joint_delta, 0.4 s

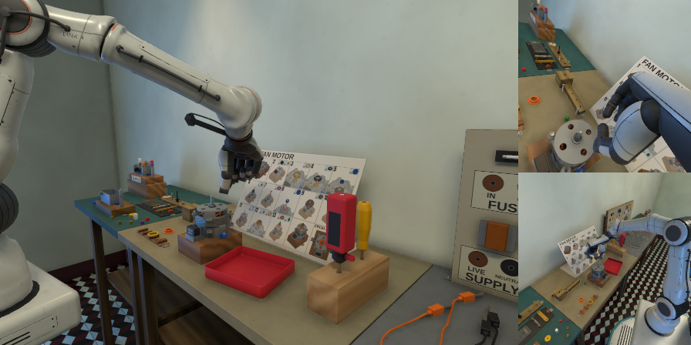R joints 38 14 102 30 75 -104, 573 -178 164, 0 25 -97, 90 41 11, 3, tips 25 49 155, 26 85 157, 9 61 105, -14 57 94, -30 55 85. Torso joints 399. Base. Camera -81 -742 366, 81 56 -17, 57 -82 -1

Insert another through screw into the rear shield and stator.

R384451592606267690499t500500500i500500500m500500500r500500500l501500499 B500500500
